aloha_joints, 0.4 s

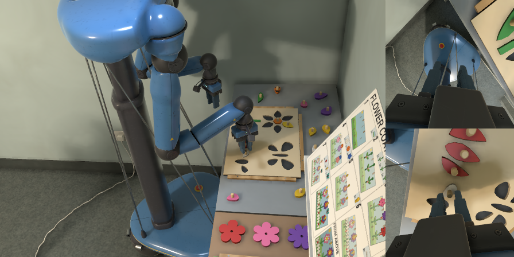R joints -18 -17 125 0 -108 -89, 312 -142 49, 0 0 -100, 96 29 0, 21. L joints -22 -33 139 0 -106 49, 221 160 73, 1 0 -100, 46 -89 0, 35. Torso joints 665. Base. Camera 133 -1282 1185, -1 76 -65, 99 -9 -13
[-0.379, -0.570, 2.422, -0.003, -1.848, 0.851, 0.37, -0.309, -0.297, 2.177, -0.001, -1.879, -1.554, 0.22, 0.665, 0.000, 0.000, 0.000]

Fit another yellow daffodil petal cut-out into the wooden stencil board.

[-0.379, -0.569, 2.421, -0.004, -1.849, 0.852, 0.37, -0.102, -0.164, 2.116, 0.001, -1.950, -1.753, 0.37, 0.665, 0.000, 0.000, 0.000]
